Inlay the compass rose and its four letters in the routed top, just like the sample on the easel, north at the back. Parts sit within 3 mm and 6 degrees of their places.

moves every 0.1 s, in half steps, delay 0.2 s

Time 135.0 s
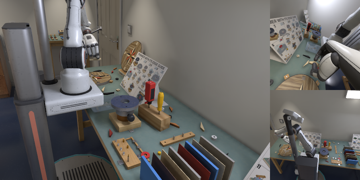C524 R435598608522597497528490404001t524549655i526580657m509562597r486558587l469557578e419493549

R442588563504496502500
R451592552504496502500
R462590539
R475584527
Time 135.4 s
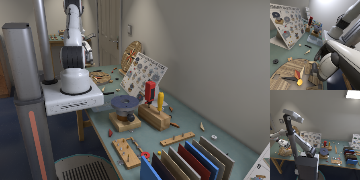C524 R420615623523597497530490405001t524549655i526580657m509562597r486558587l469557578e411509565

R485574518
R492562510
R495544503
R498528501
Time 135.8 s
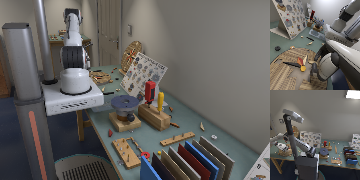C524 R414633630523597498531491405001t524549655i526580657m509562597r486558587l469557578e407523574

R498516501
R500506500501498502500
hold
hold
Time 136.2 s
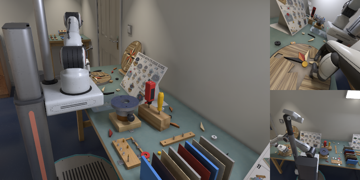C524 R413640631522598499531492405001t524549655i526580657m509562597r486558587l469557578e406528576

hold
hold
R504500495
hold
hold
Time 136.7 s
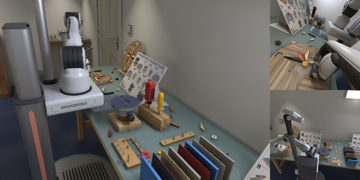C524 R413640631522598499532492406001t524549655i526580657m509562597r486558587l469557578e406527576

hold
R500500497
R499506498503500500500
R499508498
R500506497
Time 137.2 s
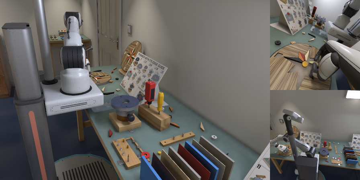C524 R413640631522598499532492406001t524549655i526580657m509562597r486558587l469557578e406527576

R500506497
R502504499
R502502499
R502502499
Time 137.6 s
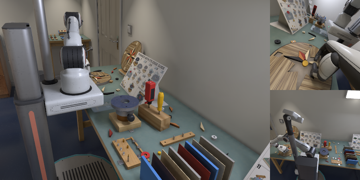C524 R413642631522598500532493406001t524549655i526580657m509562597r486558587l469557578e406527576

R502504499
R500506497
R500506497
R499504498
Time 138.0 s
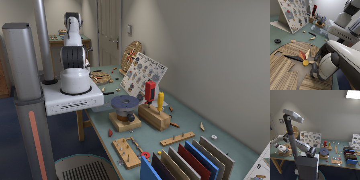C524 R413643631522598500532493406001t524549655i526580657m509562597r486558587l469557578e406528576

R499502498
hold
hold
hold
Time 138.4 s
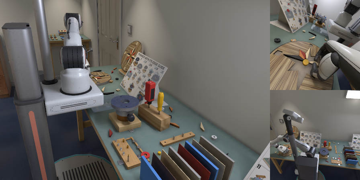C524 R413645631522598500532493406001t524549655i526580657m509562597r486558587l469557578e406529576

Rt500502499i500498499
Rt500501500i500499500
Rt500499500i500501500
Rt500498500i500502500
Rt500497500i500503500
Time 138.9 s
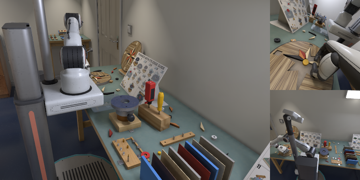C524 R413645631522598500532493406001t524549655i526580657m509562597r486558587l469557578e406529576

Rt500493500i499509500m500500503r500500503l500500502
R502494499t499490500i498513499m500499504l501498504
R502486496t500493500m500499505r500499504l501498504
R508478490500502500500t500498500m499501505r500500503l501499503
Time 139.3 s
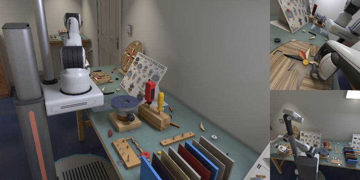C524 R413645631522598500532493406007t524545655i526584657m509562598r486558587l469557579e406529576

R515474480500504500500i500501500r500500503l500500502
R527472462498508501500m500501502l500500502
R537468445500512503500r500500502
R548464430500514503500
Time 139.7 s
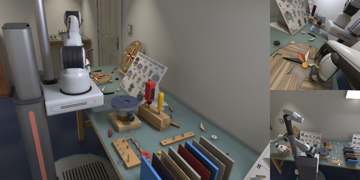C524 R415641629521598500531493405018t524539655i524595657m509562604r486557592l470555583e407525575

R556460419498516501500
R562456410498520501500
R564454404497520502500
R566456402497518502500
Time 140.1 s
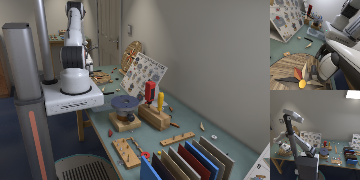C524 R424634615520598499522494403018t524539655i524595657m509562605r486557594l470555585e414510567

R566460402496520501500
R569464400496520501500
R569468400494518502500
R566472400493518500500
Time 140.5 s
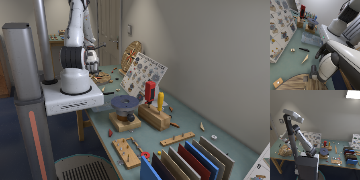C524 R438625594517598496508495400018t524539655i524594657m509562605r486557594l470555585e424495553

R567478397494520499500
R567482394494520499500
R565484394494520499500
R562484393496522498500
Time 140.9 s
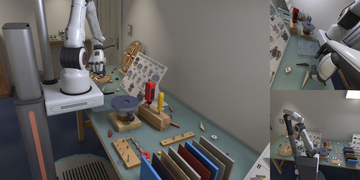C524 R453619573515599492494493400018t524539655i524594657m509562605r486557594l470555585e431486538

R561486392499522498500
R561484389499520498500
R560482390498518497500
R556480392496520498500
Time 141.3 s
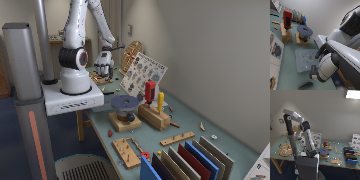C524 R466616550513599490479492403018t524539655i524594657m509562605r486557594l470555585e436481524

R558482391496520498500
R561484392495520496500
R561486392497520495500
R561488392497520495500
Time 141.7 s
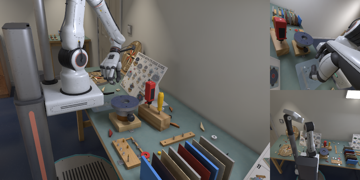C524 R479612527511599489465493406018t524539655i524594657m509562605r486557594l470555585e436478510

R562492393498520494500
R566498392500520493500
R565504394500520493500
R564508396500522493500
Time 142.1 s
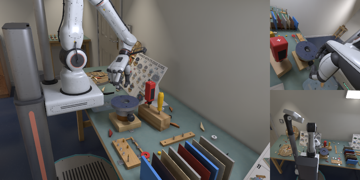C524 R492610504511599488451495413018t524539655i524594657m509562605r486557594l470555585e435477504

R562510400501522492500
R561514406500522493500
R560516414498520494500
R560520419497520495500
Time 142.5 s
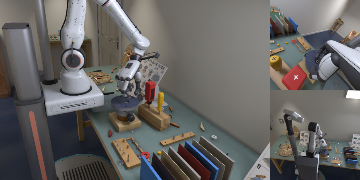C524 R506612482513599490438500422018t524539655i524594657m509562605r486557594l470555585e442478501

R562524418495522496500
R565530415495522496500
R571534413495522496500
R574540414493522497500
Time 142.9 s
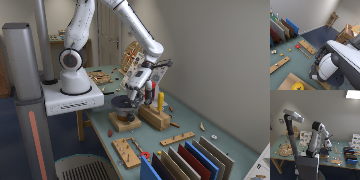C524 R519616464513598488426501433018t524539655i524594657m509562605r486557594l470555585e457482498

R575544418493522497500
R575546426490520497500
R578550431489520498500
R580552437487518499500
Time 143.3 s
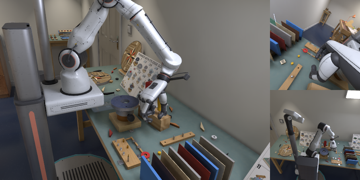C524 R534625446511598483416500446018t524539655i524594657m509562605r486557594l470555585e477493490

R577550439487518499500
R570544446487516499500
R560538453487514499500
R548528461490510500500
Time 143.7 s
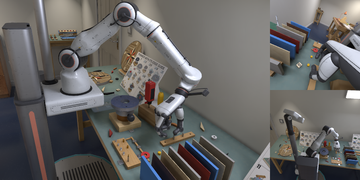C524 R551635431507596474409496459018t524539655i524594657m509562605r486557594l470555585e496512483

R537522469492508499500
R524514478
R515508487496502498500
hold
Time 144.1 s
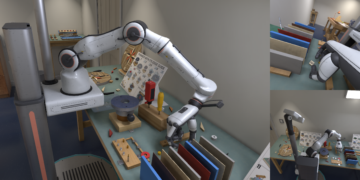C524 R561642422503594467405492469018t524539655i524594657m509562605r486557594l470555585e505529479

R502500499
hold
hold
hold
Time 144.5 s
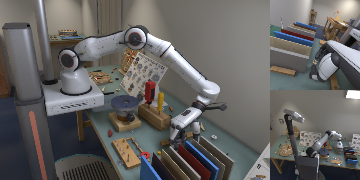C524 R564643420503594465405492470018t524539655i524594657m509562605r486557594l470555585e506533478

hold
R497496502
R495496503
hold
hold
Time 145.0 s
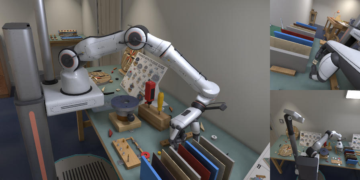C524 R564643421503594465405492470018t524539655i524594657m509562605r486557594l470555585e506533478

hold
R482506498500498500500
R469514495
R473518497
R488516501
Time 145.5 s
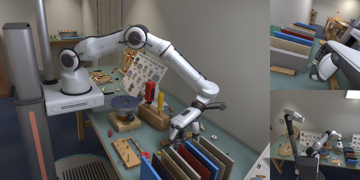C524 R563644421503594465405492469018t524539655i524594657m509562605r486557594l470555585e506532478

R496514501
R497508500
R498502501
hold
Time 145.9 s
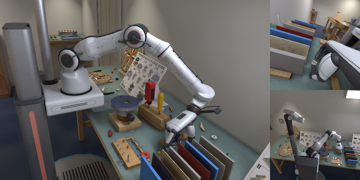C524 R559648420504594465405492469018t524539655i524594657m509562605r486557594l470555585e506532477

hold
hold
Rt500505500i500495500
hold
Ri501495500
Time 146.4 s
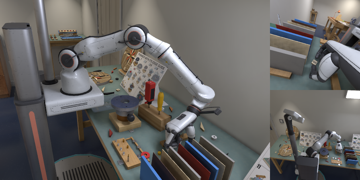C524 R559648420504594465405492469017t524539655i524594657m509562605r486557594l470555585e506532477

Ri501495500
Rt501501500i501495500
Rt500502500i500495500
Rt500503500i500495500
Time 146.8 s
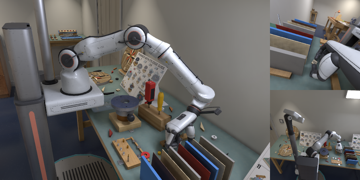C524 R559648420504594465405492469009t524544655i525587657m509562605r486557594l470555585e506532477

Rt500504500i500495500
Rt500500499i500499499
Rt501502498i501497498m500500499r500500499l500501499
Rm500500495r500500496l501501496
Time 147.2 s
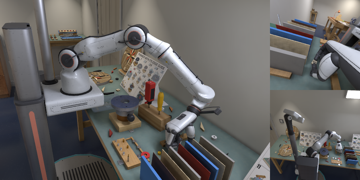C524 R559648420504594465405492469005t524546656i525583658m509562605r486557594l470555585e506532477

Rt500504499i500496499
Rm500500495r500500496l501501496
Rm500500496r500500496l500501497
Rm500500496r499500496l500501497
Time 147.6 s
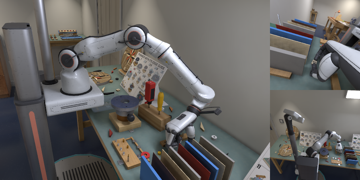C524 R559648420504594465405492469006t524546655i525583657m509562600r486557590l470556581e506532477

Rm500501496r499501497l500501497
hold
R497494500r500502498
R497486500
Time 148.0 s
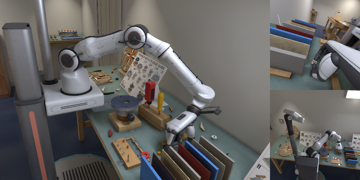C524 R559648420504594465405492469006t524546655i525583657m509563595r486558585l469558577e506532477

R493478505502498499500
R489470512505492497500
R482464523508484494500
R469460532513476491500
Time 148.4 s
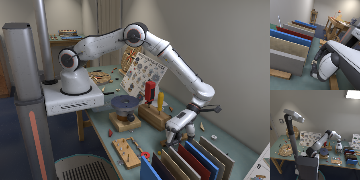C524 R559646421505594466406493467006t524546655i525583657m509563594r486559584l469558576e505530478

R460456540516470489500
R456454545518468487500
R454452547518466487500
R452448550520462486500
